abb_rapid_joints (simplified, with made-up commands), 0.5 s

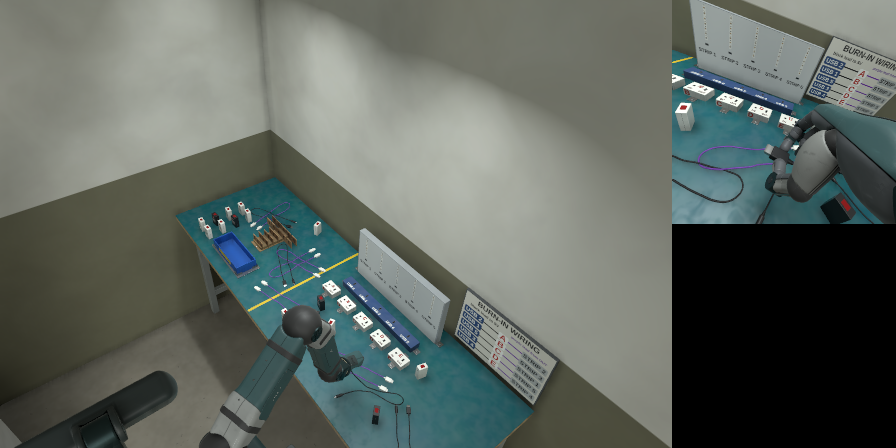R joints 80 54 114 -31 34, 190 -544 153, 36 -14 -92, -28 -96 3, 6, tips 18 28 106, 19 55 108, 7 44 67. Torso joints 819. Base. Camera -468 156 1617, 55 -53 -65, -68 -73 1
MoveAbsJ [79.8,53.6,113.6,-31.5,33.6], v10, fine, tool0;
g_MoveTo 6.1;
Set_thumb [17.6,28.4,106.3];
Set_index [19.1,55.4,108.5];
Set_middle [6.6,43.6,66.6];
Set_torso [818.8];
Set_base [0.0,0.0,0.0];

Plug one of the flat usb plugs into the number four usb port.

MoveAbsJ [80.0,58.2,115.2,-46.3,52.5], v150, fine, tool0;
g_MoveTo 2.5;
Set_thumb [17.6,29.6,105.4];
Set_index [19.8,50.7,105.8];
Set_middle [6.6,43.6,66.7];
